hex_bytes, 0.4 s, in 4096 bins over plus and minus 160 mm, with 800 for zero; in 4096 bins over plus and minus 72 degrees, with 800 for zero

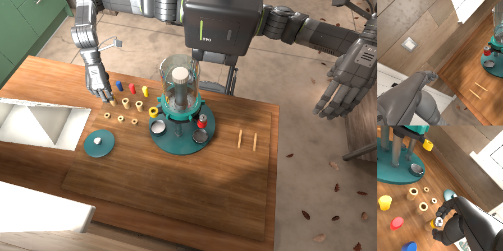R -312 679 482, 0 100 0, 19 0 -98, 30, tips 15 24 124, 24 68 126, 6 69 125, -10 41 66, -21 39 60. L 356 423 311, 0 100 0, 49 0 87, 96, tips 15 22 118, 21 -116 118, 4 -116 119, -12 -117 115, -28 -113 96. Base. Camera 755, 1 89 45, 100 -1 0

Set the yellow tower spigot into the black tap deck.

80180280B800800800EFB8018418018037C77FC8007B1801800800800800800800800800800800800800000800800800800800800800800800800800800800800800800800800
